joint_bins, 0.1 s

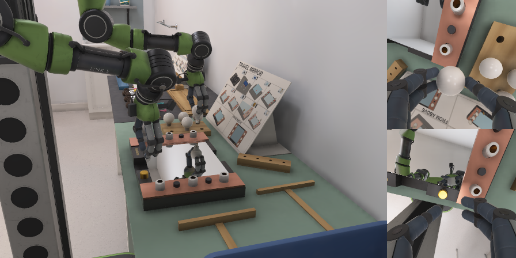R joints -13 -35 112 40 -84 76, 195 -123 132, 0 0 -100, 34 -94 0, 31, tips 0 -24 145, 12 23 146, -12 23 146. L joints -7 -4 90 -24 -94 -71, 429 186 129, 6 -25 -97, -19 95 -26, 38, tips 0 28 145, 12 -27 147, -12 -27 146. Torso joints 837. Base. Camera 90 -908 505, 27 89 -37, 96 -28 3

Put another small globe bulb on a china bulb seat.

128 128 128 128 128 128 62 128 128 128 128 128 128 128 128 128 121 126 130 136 118 157 46 128 128 128 128 128 128 128 128 128 128 128 128 128
